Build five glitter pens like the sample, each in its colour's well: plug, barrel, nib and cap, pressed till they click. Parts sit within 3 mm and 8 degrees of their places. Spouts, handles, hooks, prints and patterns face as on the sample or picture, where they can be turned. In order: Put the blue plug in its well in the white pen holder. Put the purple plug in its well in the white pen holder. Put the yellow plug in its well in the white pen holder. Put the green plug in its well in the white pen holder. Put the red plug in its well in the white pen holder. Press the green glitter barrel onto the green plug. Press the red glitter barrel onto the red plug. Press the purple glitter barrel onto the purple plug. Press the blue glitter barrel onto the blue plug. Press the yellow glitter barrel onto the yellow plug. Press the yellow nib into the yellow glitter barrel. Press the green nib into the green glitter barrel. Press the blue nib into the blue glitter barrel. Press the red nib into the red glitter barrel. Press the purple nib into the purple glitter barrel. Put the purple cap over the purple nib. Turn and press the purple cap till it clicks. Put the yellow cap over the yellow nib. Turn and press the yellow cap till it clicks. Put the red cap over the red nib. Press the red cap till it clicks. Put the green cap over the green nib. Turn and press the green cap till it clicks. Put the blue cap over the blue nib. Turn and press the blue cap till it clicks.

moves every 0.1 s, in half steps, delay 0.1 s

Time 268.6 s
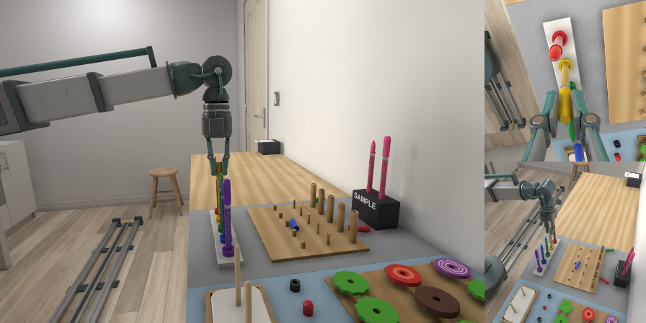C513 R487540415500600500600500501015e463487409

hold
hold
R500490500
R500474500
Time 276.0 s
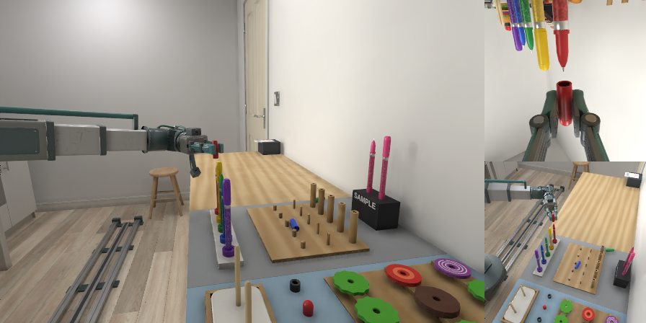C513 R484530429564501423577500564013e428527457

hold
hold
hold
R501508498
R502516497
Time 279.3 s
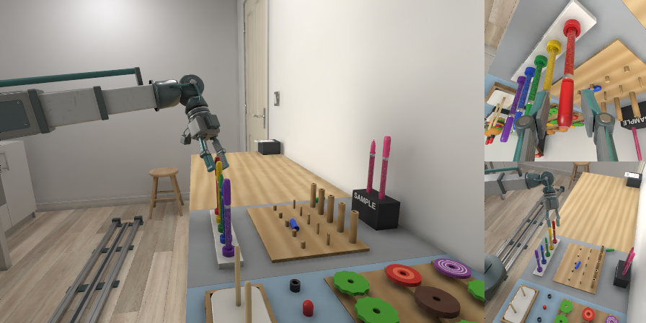C513 R485540427525592470555512583035e450490432

R500496500544454549500
R500498500533474532500
R500498500520490518500
R500500500510498508464
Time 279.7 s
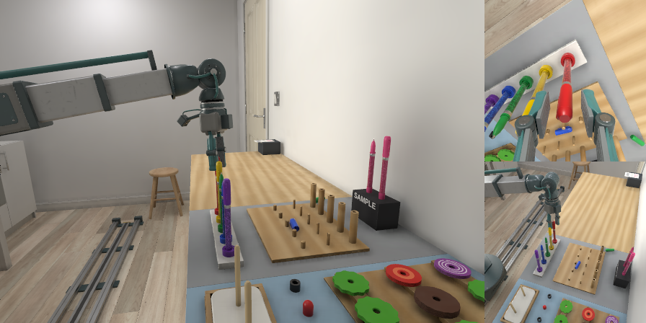C513 R485539427502600498529502596035e460487421

hold
hold
hold
hold
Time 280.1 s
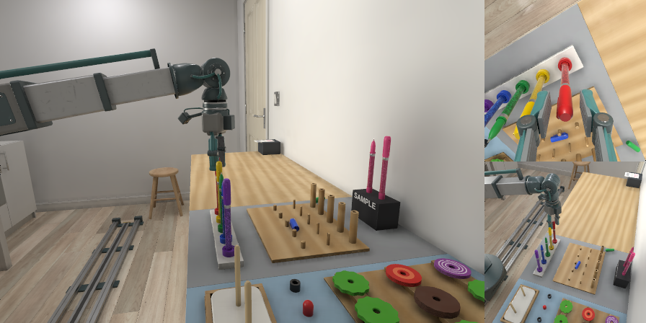C513 R485539427500600500529500596023e461487420

hold
hold
hold
R500500500500504500500
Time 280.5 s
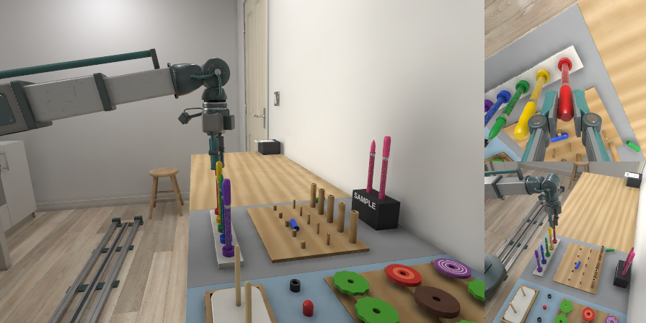C513 R485540427500600500529500596015e461487420

R500500500500522500500
R500500500500548500500
R500500500500584500500
R500500500500612500500
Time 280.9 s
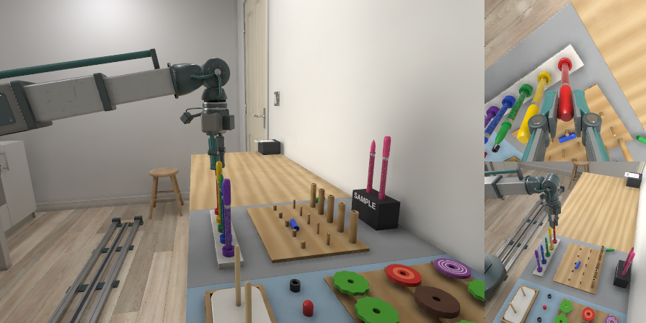C513 R485540427500600500550500587015e461487420

R500500500500630500500
R500500500500634500500
R500500500500618500500
R500500500500594500500
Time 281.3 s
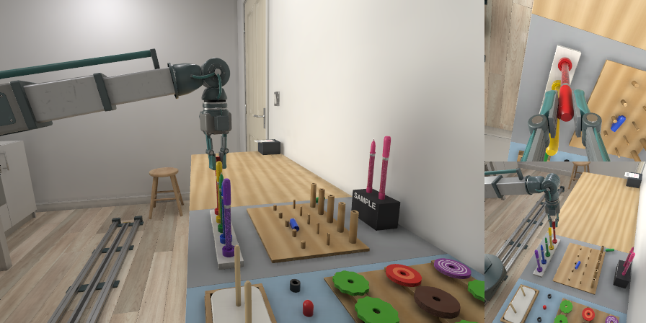C513 R485540427500600500595500531015e461487420

R500500500500558500500
hold
hold
hold
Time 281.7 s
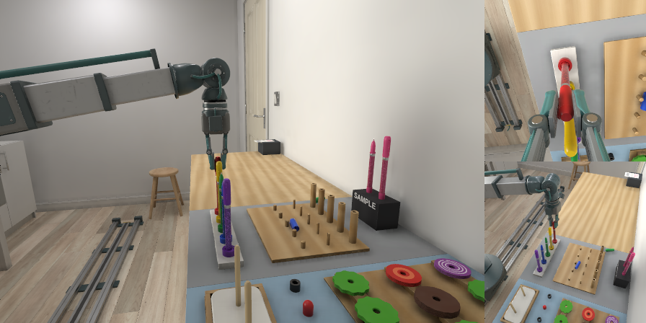C513 R485540427500600500600500507015e461487420

hold
R500500500500486500500
R500500500500466500500
R500500500500436500500
R500500500500412500500
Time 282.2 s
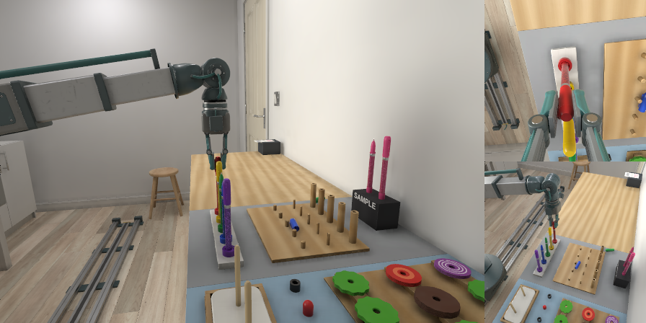C513 R485540427500600500599500517015e461487420

R500500500500414500500
R500502500500432500500
R500508500500460500500
R500514500500480500500
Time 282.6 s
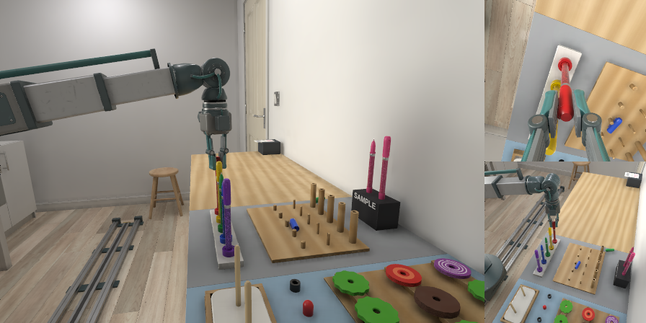C513 R485540427500600500581500558015e461487420

R500520500
R500526500
R500528500
R502524501
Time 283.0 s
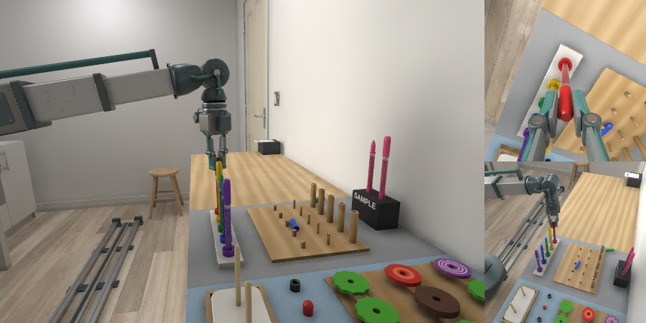C513 R485540427501600500578499563016e461488420

R499512502
R500500500
R499492502
R500488500
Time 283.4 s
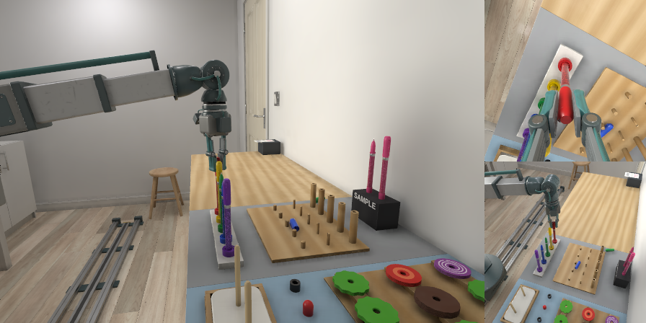C513 R485541427501600500578500563015e461488420

R500486500
R500492500
hold
hold
